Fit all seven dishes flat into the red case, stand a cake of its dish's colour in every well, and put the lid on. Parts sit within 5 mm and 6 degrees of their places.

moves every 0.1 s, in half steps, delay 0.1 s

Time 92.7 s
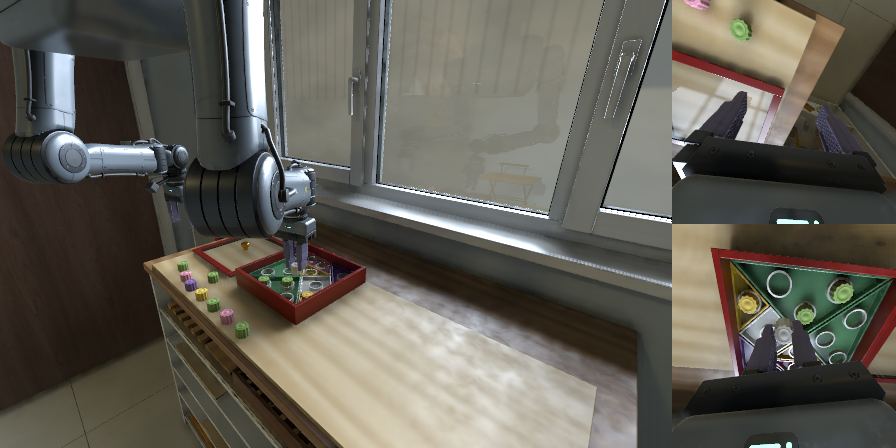C520 R476596421500600500411500546024e470525334 L374589481500600500416500555094e364523392

R536516513501504497500
R516512503
hold
R498500501
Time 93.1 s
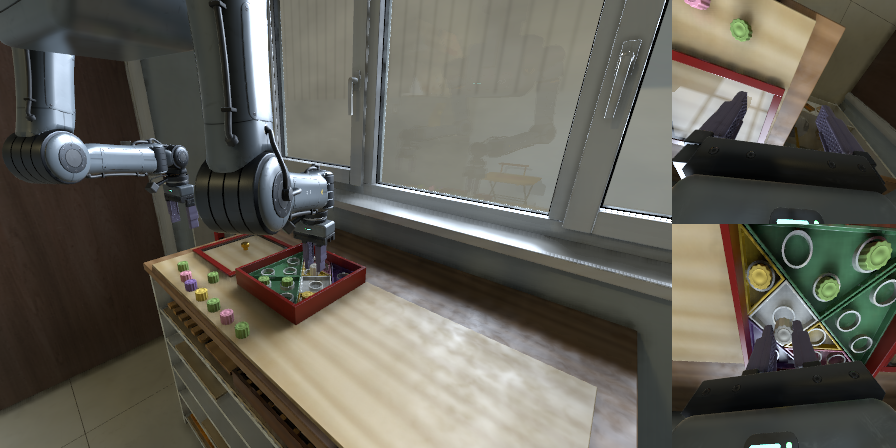C520 R485599425500600500413500549024e471526338 L374589481500600500416500555094e364523392

hold
R500502500
R503518501
R503534501e520500510
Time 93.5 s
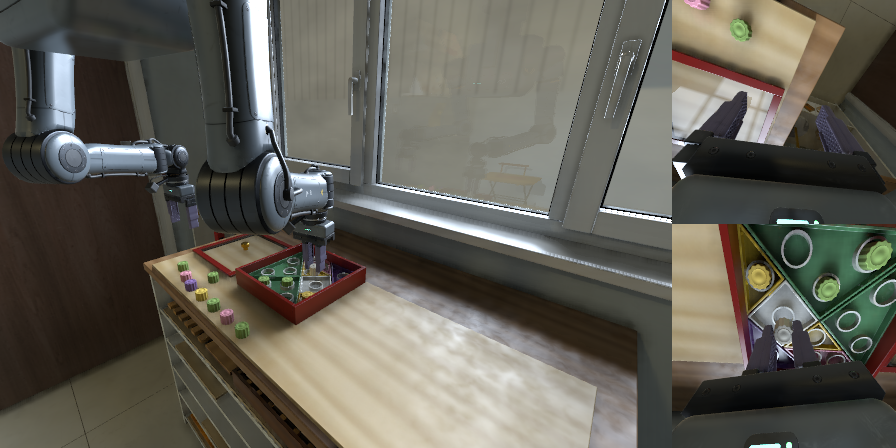C520 R485599425501600500413501549024e472526338 L374589481500600500416500555094e364523392

R502538499e522500510
R502534499e517498507
R500528500e513500506
R500522500501500502512e508500506
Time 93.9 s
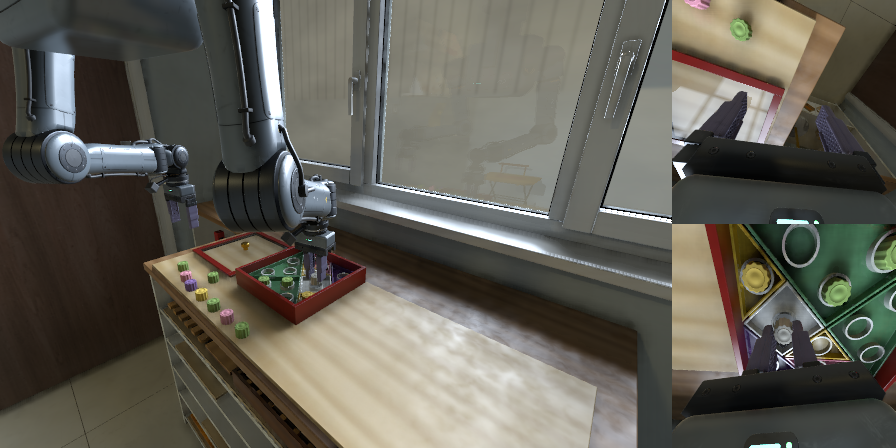C520 R485607425501600500413501549024e476526340 L374589481500600500416500555094e364523392

hold
R500502500500500500500
hold
hold
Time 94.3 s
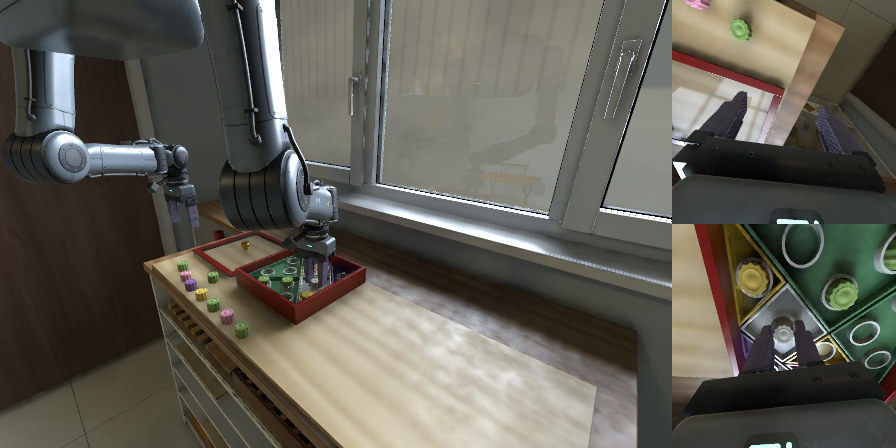C520 R485610425500600500413500549036e477526341 L374589481500600500416500555094e364523392

hold
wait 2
R500482500
R496462495500500500504
R477454476500504500500
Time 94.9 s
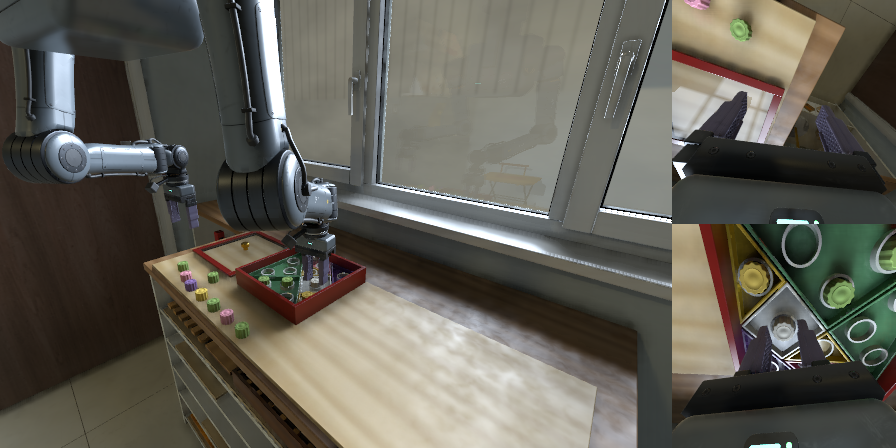C520 R485607425500600500413500549036e477526340 L374589481500600500416500555094e364523392

R458456455500508500500
R440472433500510500500
R430490422500512500500
R429498418500512500500
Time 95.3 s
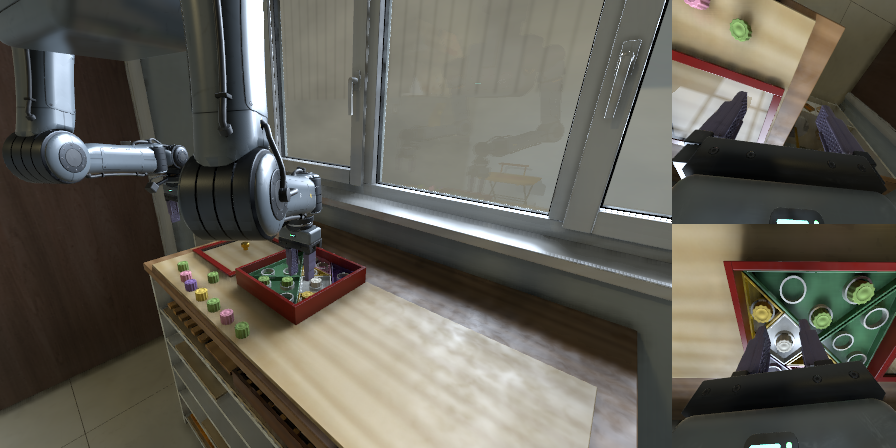C520 R475599413500600500416500554040e472524328 L374589481500600500416500555094e364523392

R430500420500512500500
R428502421500512500500
R428504421501512502500
R433510425501512502500
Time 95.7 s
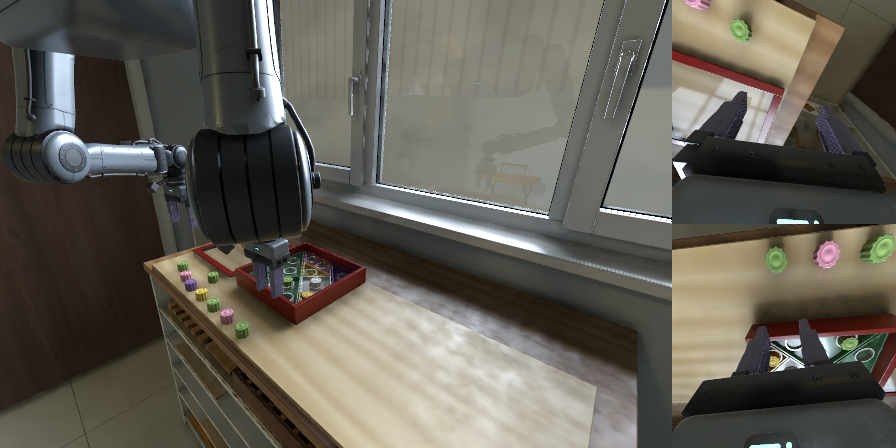C520 R459599395501600500421500562040e481517313 L374589481500600500416500555094e364523392

R440518431498512501500
R460526456500508500500
R478530478500504500500
R491518492
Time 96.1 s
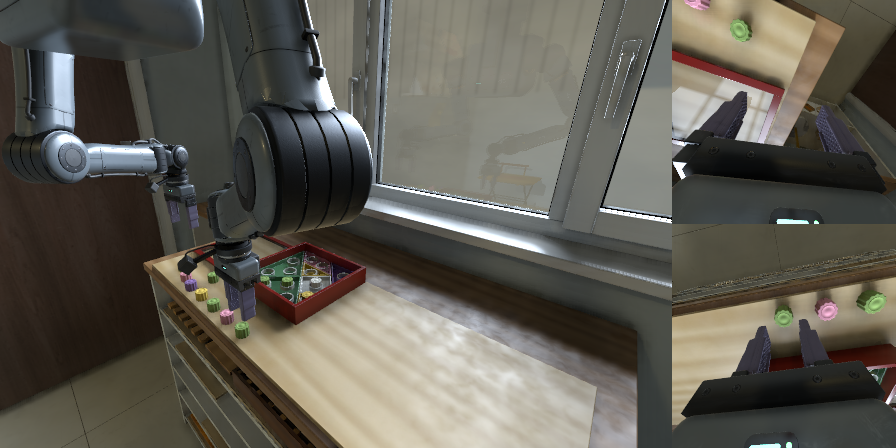C520 R449604382501600500426500568040e492514311 L374589481500600500416500555094e364523392

R497506499
hold
hold
R501512502501502502500e499502503
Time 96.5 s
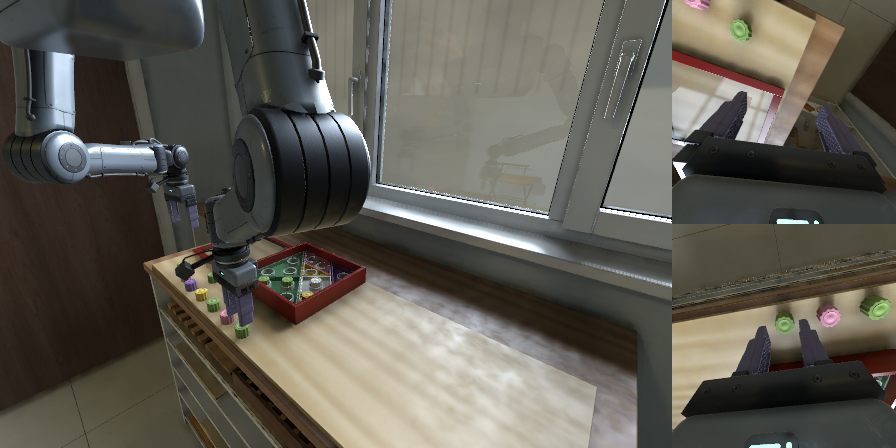C520 R448605382500600500427500568040e491514311 L374589481500600500416500555094e364523392

R501524504e493504504
R503526503
R500522500500500500497
R500518500
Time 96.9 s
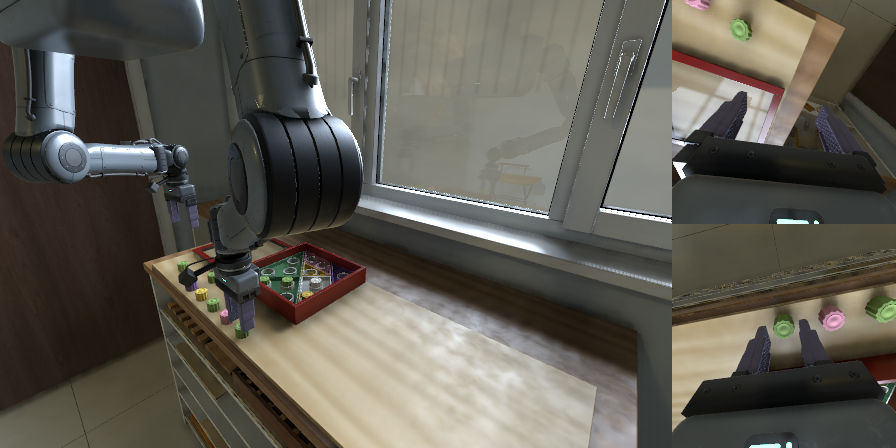C520 R448610382500600500427500569040e490515312 L374589481500600500416500555094e364523392

R500516500
R500510500
R500502500500500500497
hold
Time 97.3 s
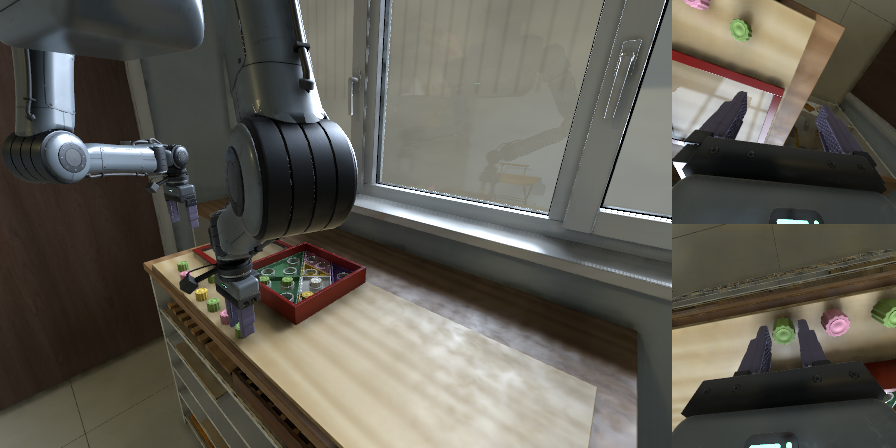C520 R448613382500600500427500569034e489516313 L374589481500600500416500555094e364523392

R500500500500500500497
hold
R500500500500500500497
hold
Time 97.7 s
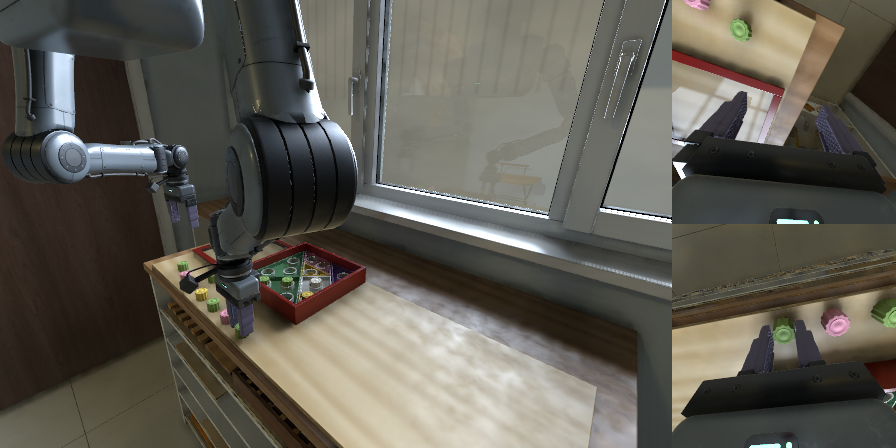C520 R448613382500600500427500569029e489516313 L374589481500600500416500555094e364523392

R500500500500500500497
hold
R500498500
R500484500500500500497
R502468499
R504448505500498500500
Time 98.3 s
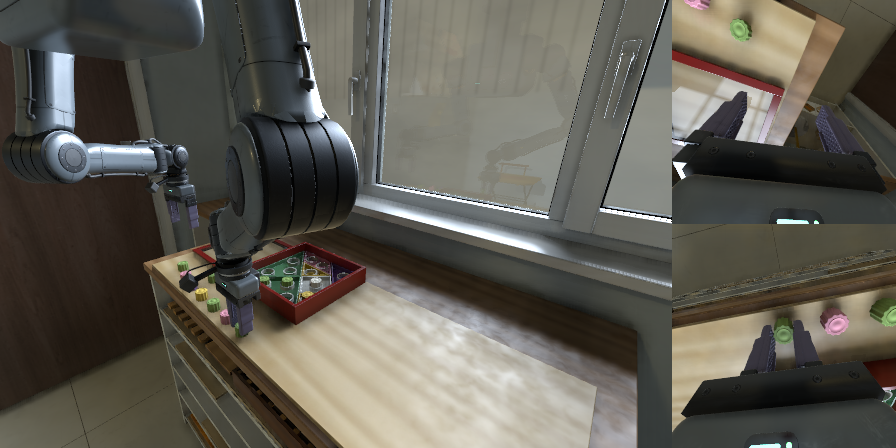C520 R448611382500600500427499569027e489515312 L374589481500600500416500555094e364523392

R509432516500498500497
R525440538500496500500
R540458558500494500500
R551478572500494500500
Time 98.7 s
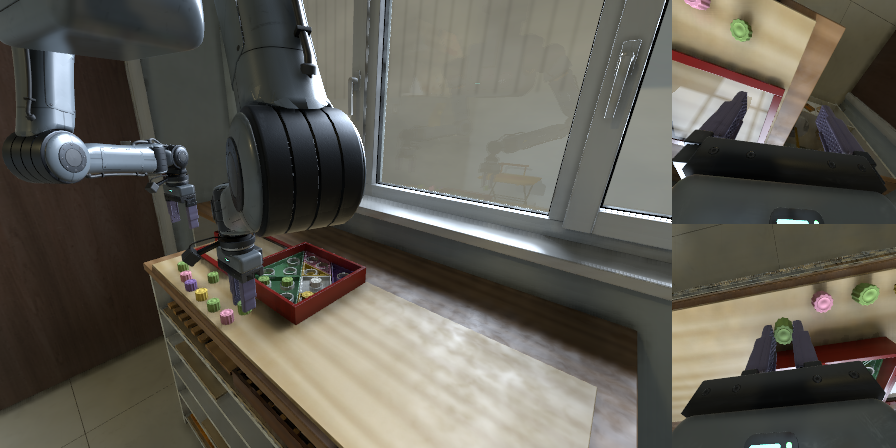C520 R451598386499600501426499567025e489514309 L374589481500600500416500555094e364523392

R554494575500494500500
R551502572500494500497
R547506567499494498500
R534514546499496498500
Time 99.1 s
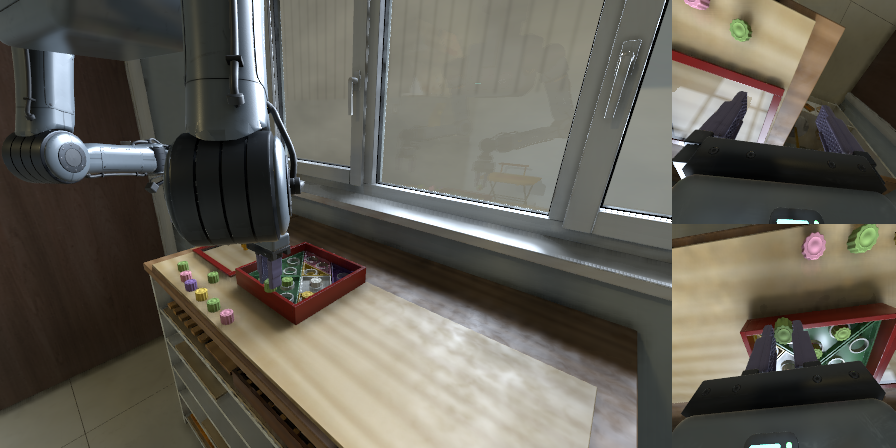C520 R462596403499600501423499563025e475519316 L374589481500600500416500555094e364523392

R519516527
R508510510
hold
hold
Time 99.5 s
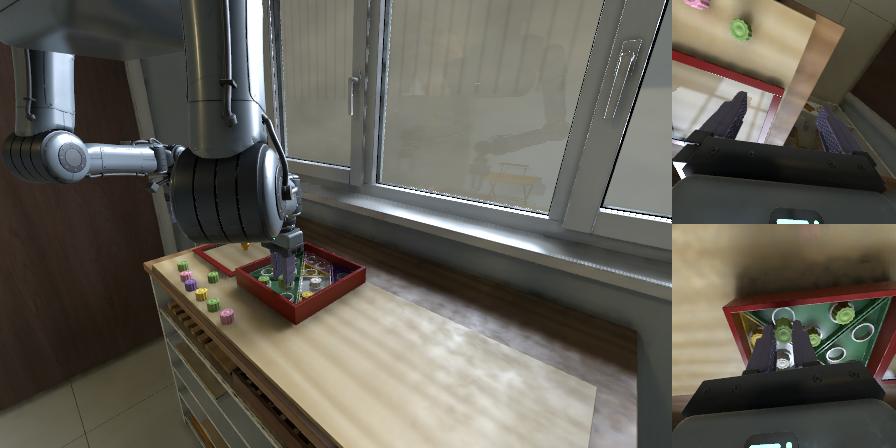C520 R467599410500600500422500562024e473522322 L374589481500600500416500555094e364523392

R500500500
hold
R502510499
R503528501500498500500
R503538501
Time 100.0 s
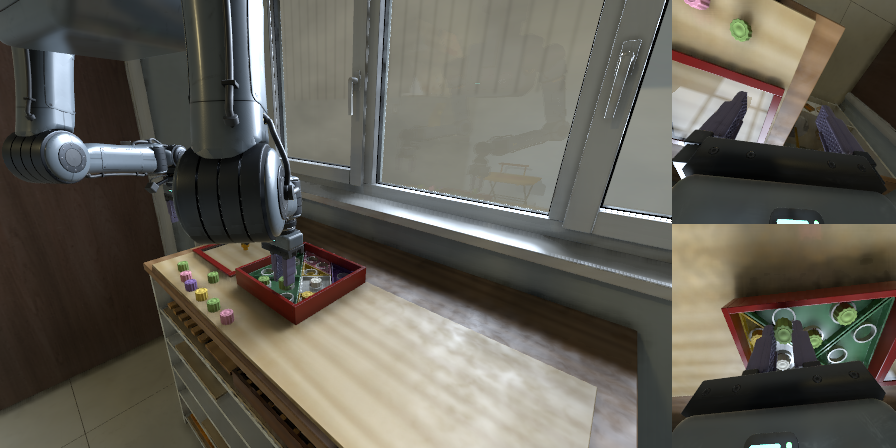C520 R467601410500600500421500562024e473522322 L374589481500600500416500555094e364523392

R501536502
R500532500
R500526500
R500516500502500499512
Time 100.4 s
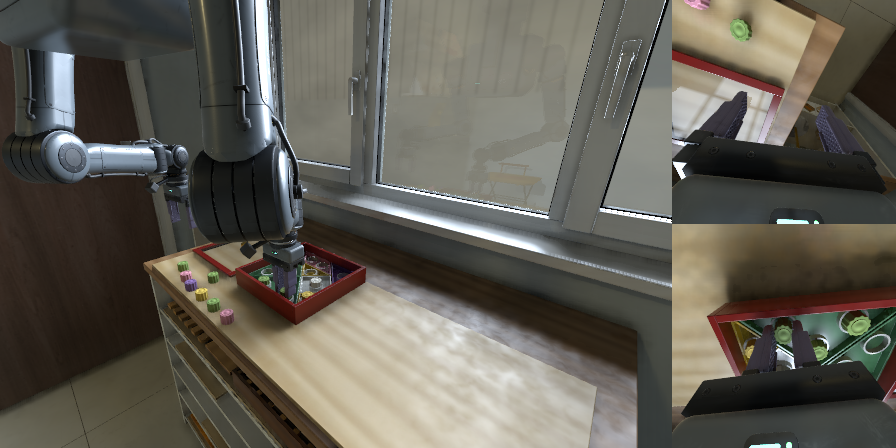C520 R468609410500600500421500561024e475523325 L374589481500600500416500555094e364523392

R500506500
hold
hold
hold
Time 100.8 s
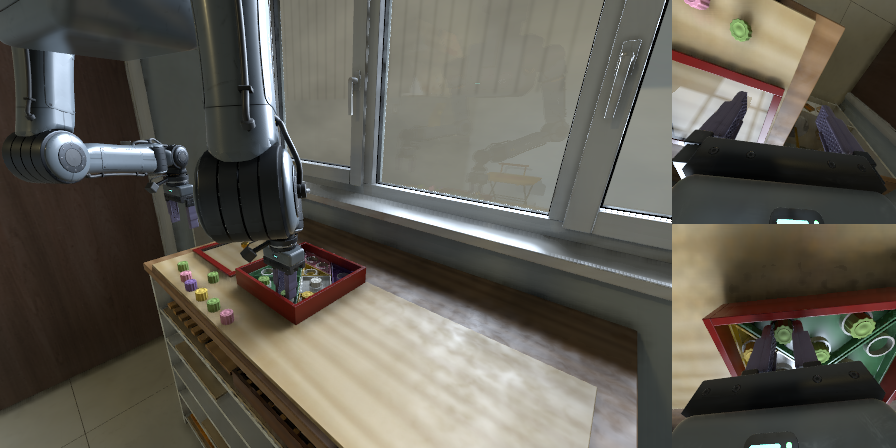C520 R468610410500600501421499561032e476523326 L374589481500600500416500555094e364523392

hold
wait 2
R500484500
R497466499500500500504
R490450495500498500500
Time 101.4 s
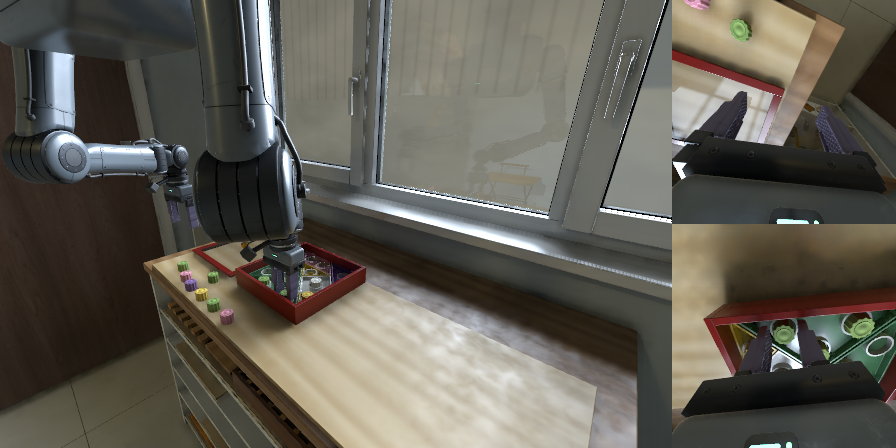C520 R468608410500600501421499561036e476523325 L374589481500600500416500555094e364523392

R482442489498494501500
R465458482498482501500
R450480476500472500500
R444494472500466500500
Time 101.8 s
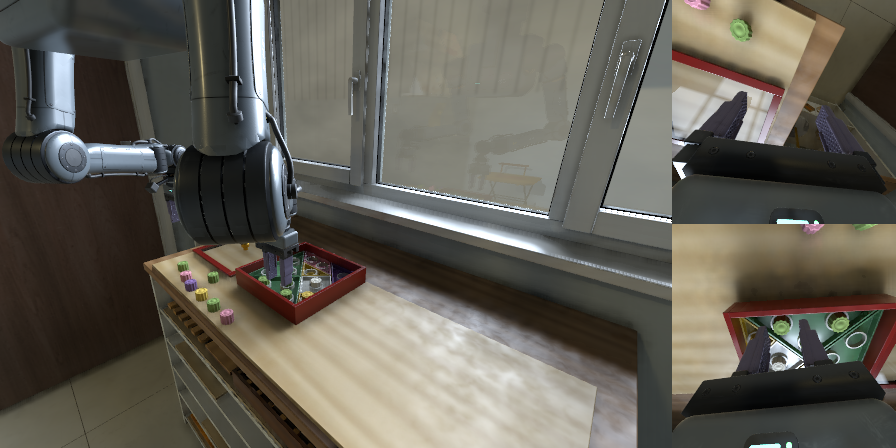C520 R463598408500600501417499556040e475521320 L374589481500600500416500555094e364523392

R444498472500466500500
R443498473500466500500
R442502471500466500500
R444506472498466501500
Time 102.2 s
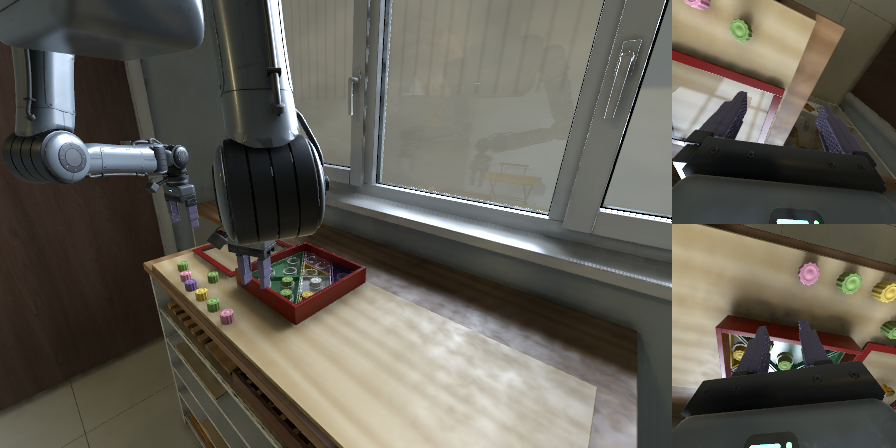C520 R450597401500600501405500532040e484520320 L374589481500600500416500555094e364523392

R447512473498468501500
R450522476500468500500
R462530479500470500500
R479532488499480503500e511504526
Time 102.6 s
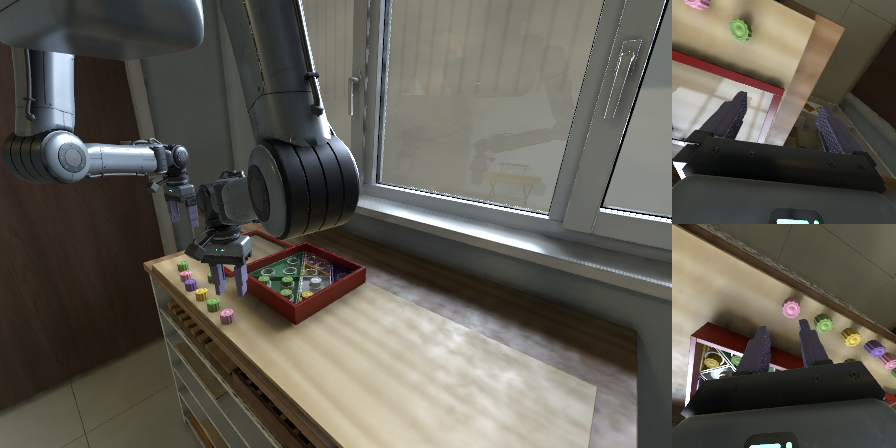C520 R438600395500600500400500507040e491520326 L374589481500600500416500555094e364523392

R490528495499490503500e504504518
R497516499500496500500e501502508
R497504499500498500500
R500500500
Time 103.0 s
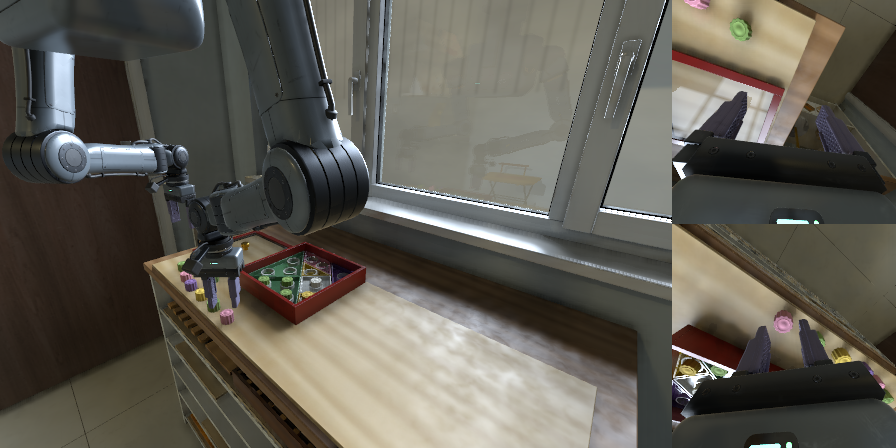C520 R436605393500600500400500497040e493521330 L374589481500600500416500555094e364523392

hold
hold
hold
R503512501
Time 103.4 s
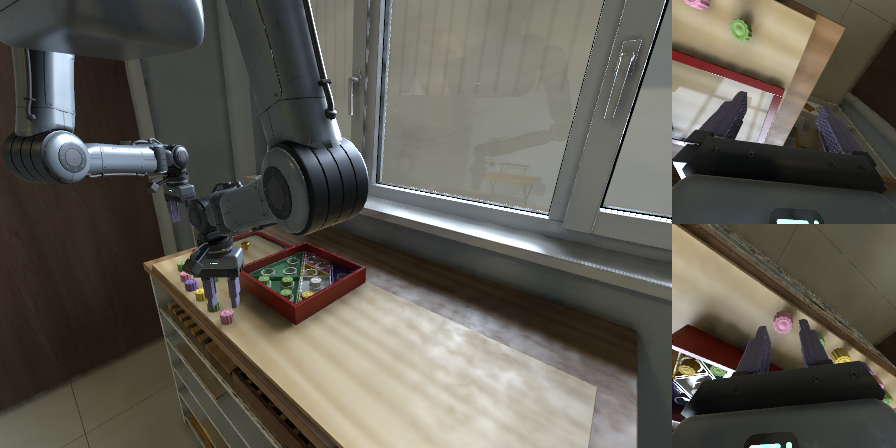C520 R436605393500600500400500496040e493521330 L374589481500600500416500555094e364523392

R503524501
R503526501
R501522502500500500497
R500518500
